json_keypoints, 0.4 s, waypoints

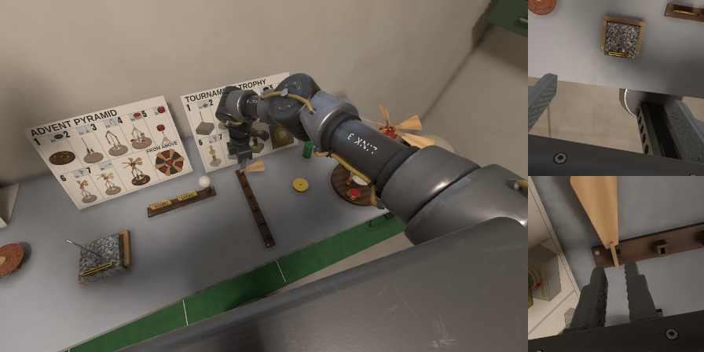R 645 -95 837, -1 4 -100, -100 -9 0, 19. L 471 424 1249, 0 0 -100, 0 -100 0, 110. Base. Head -17 54. Camera 120 -20 1491, 56 -17 -81, -30 -96 0
{"right": {"points": [646.3, -100.6, 957.3, 664.6, -93.5, 837.3, 626.0, -97.0, 837.5]}, "left": {"points": [470.7, 423.8, 1368.9, 470.7, 358.7, 1248.9, 470.7, 488.7, 1248.8]}, "base": [0.0, 0.0, 0.000], "head": [-0.300, 0.950]}

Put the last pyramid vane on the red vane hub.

{"right": {"points": [646.7, -101.4, 922.4, 665.6, -94.4, 802.6, 627.0, -97.8, 802.5]}, "left": {"points": [470.8, 422.7, 1369.2, 470.8, 357.7, 1249.2, 470.8, 487.7, 1249.2]}}
